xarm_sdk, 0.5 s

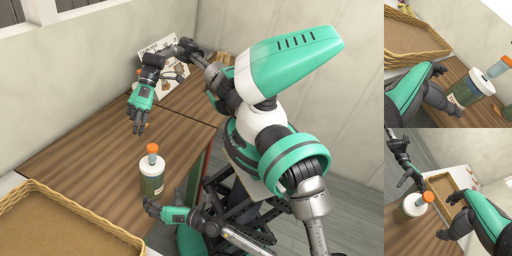R 417 -138 302, 20 2 -98, 38 92 10, 73, tips 15 3 124, 24 91 126, 7 91 125, -10 40 64, -22 40 57. L 377 24 107, 11 -96 -24, -99 -12 0, 96, tips 15 11 123, 21 -104 124, 4 -106 126, -13 -106 121, -28 -102 104. Base. Camera 538 568 880, -32 -71 -63, -94 32 11
right.set_servo_cartesian([417.3, -138.2, 301.8, 174.1, 10.3, 156.3])
right.set_gripper_position(646)
right.move_thumb(15.0, 3.2, 124.4)
right.move_index(24.2, 90.9, 125.7)
right.move_middle(6.7, 91.5, 125.2)
right.move_ring(-9.9, 40.2, 64.5)
right.move_little(-21.8, 39.6, 57.4)
left.set_servo_cartesian([376.8, 24.0, 106.9, 179.1, -76.1, -82.3])
left.set_gripper_position(850)
left.move_thumb(14.7, 10.9, 123.3)
left.move_index(20.8, -104.5, 124.3)
left.move_middle(3.7, -105.5, 125.6)
left.move_ring(-12.8, -105.7, 121.4)
left.move_little(-27.7, -101.7, 103.7)
base.move(0.0, 0.0, 0.0)

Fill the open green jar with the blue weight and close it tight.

right.set_servo_cartesian([428.8, -164.6, 305.8, 171.4, 14.8, 155.7])
right.set_gripper_position(708)
right.move_thumb(15.0, -1.0, 124.2)
right.move_index(24.1, 93.9, 125.6)
right.move_middle(6.7, 94.4, 125.1)
right.move_ring(-10.0, 40.0, 66.0)
right.move_little(-21.4, 39.3, 58.2)
left.set_servo_cartesian([374.3, 48.6, 113.7, 178.8, -76.4, -82.2])
left.move_thumb(15.5, 10.6, 123.2)
left.move_index(20.9, -104.7, 124.2)
left.move_middle(3.8, -105.6, 125.5)
left.move_ring(-12.8, -105.3, 121.5)
left.move_little(-28.6, -103.8, 102.2)
base.move(0.1, 0.0, 0.0)
